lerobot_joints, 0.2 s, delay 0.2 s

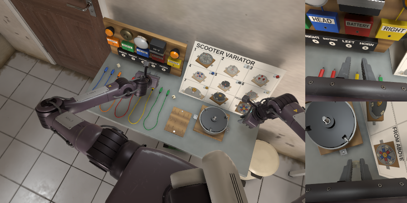R joints 94 33 -118 83 -53 14 -122, 543 -132 90, 2 24 -97, 100 -8 0, 17. L joints -1 71 -25 115 -15 -44 -93, 536 358 116, 74 13 -66, 17 -98 0, 25. Torso joints 795. Base. Camera 28 48 1093, 35 22 -91, 50 -86 -1
{"right_j1.pos": 94.0, "right_j2.pos": 32.6, "right_j3.pos": -117.6, "right_j4.pos": 83.4, "right_j5.pos": -53.0, "right_j6.pos": 13.7, "right_j7.pos": -122.1, "right_grip.pos": 16, "left_j1.pos": -1.4, "left_j2.pos": 70.6, "left_j3.pos": -24.8, "left_j4.pos": 114.6, "left_j5.pos": -14.9, "left_j6.pos": -43.6, "left_j7.pos": -92.7, "left_grip.pos": 23, "t1.pos": 795.4, "forward.pos": 0.0, "left.pos": 0.0, "turn_left.pos": 0.0}

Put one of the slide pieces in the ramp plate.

{"right_j1.pos": 97.3, "right_j2.pos": 26.9, "right_j3.pos": -119.4, "right_j4.pos": 81.6, "right_j5.pos": -55.0, "right_j6.pos": 20.1, "right_j7.pos": -135.1, "right_grip.pos": 11, "left_j1.pos": -1.4, "left_j2.pos": 70.7, "left_j3.pos": -24.8, "left_j4.pos": 114.6, "left_j5.pos": -14.9, "left_j6.pos": -43.6, "left_j7.pos": -92.7, "left_grip.pos": 23, "t1.pos": 795.4, "forward.pos": 0.0, "left.pos": 0.0, "turn_left.pos": 0.0}
